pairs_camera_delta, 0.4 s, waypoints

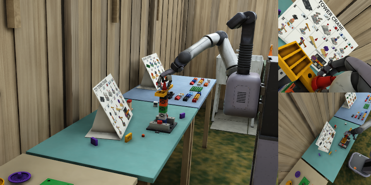R 144 -29 1812, -4 97 25, -96 -11 27, 19, tips 6 24 104, 22 55 105, 4 58 105, -9 35 49. Base. Camera 651, 4 -97 -25

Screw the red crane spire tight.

position x=+0 y=-1 z=+2 rotation rx=-0.7 ry=+15.5 rz=+4.0 grip=-16 thumb thumb_x=+17 thumb_y=+28 thumb_z=-11 index index_x=-4 index_y=-13 index_z=-5 middle middle_x=+0 middle_y=-15 middle_z=-6 ring ring_x=+0 ring_y=+1 ring_z=-2 | base forward=+0 left=+0 turn_left=+0.0
